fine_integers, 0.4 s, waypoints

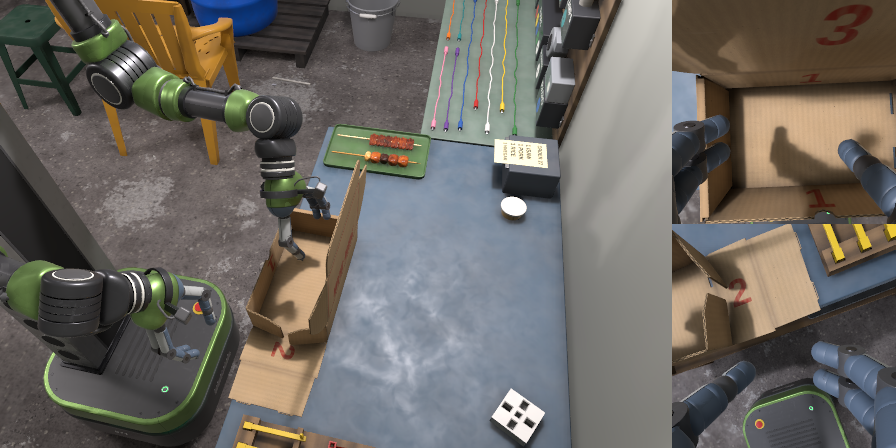R 459 -212 904, 34 2 -94, -27 -96 -11, 43, tips 0 -31 145, 12 29 147, -12 30 146. L 590 34 899, 34 -2 -94, -17 -98 -4, 83, tips 0 51 145, 12 -49 147, -12 -49 147. Base. Camera 797 -524 1684, -16 59 -79, 97 22 -4
45932,-21205,90381,-29967,4377,-5272,4331,0,-3081,14536,1151,2944,14672,-1152,2974,14616,59012,3359,89911,-30720,2715,-5455,8332,0,5104,14534,1151,-4937,14665,-1151,-4940,14675,0,0,0

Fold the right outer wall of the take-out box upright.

45934,-21204,90351,-29968,4376,-5271,4388,0,-3109,14541,1152,3032,14615,-1151,3009,14622,59223,2906,79393,-30958,2430,-3613,8378,0,5074,14536,1151,-4975,14663,-1152,-4978,14673,1,0,2
